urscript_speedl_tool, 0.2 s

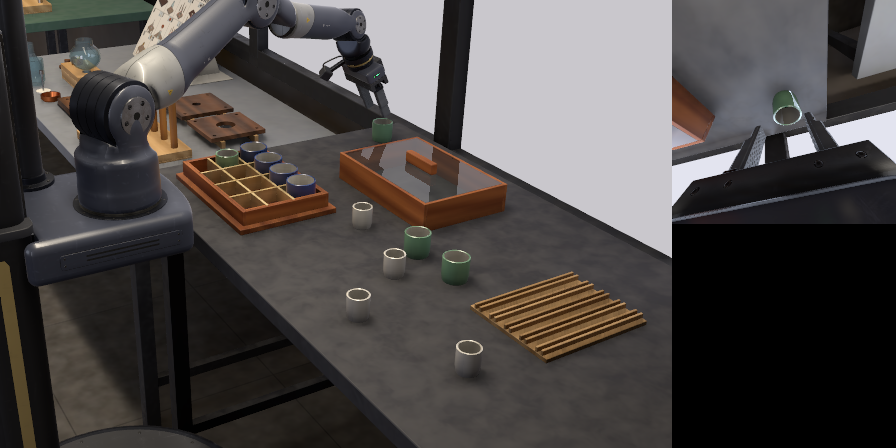R 113 700 2060, 34 91 22, -53 0 85, 59. Base. Camera 790, 1 44 90, 100 -3 0

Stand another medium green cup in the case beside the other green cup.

speedl(in_tool([-0.060, 0.004, 0.061, 0.05, -0.06, 0.12]), a=5)
rq_move(119)
set_base([0.000, 0.000, 0.00])
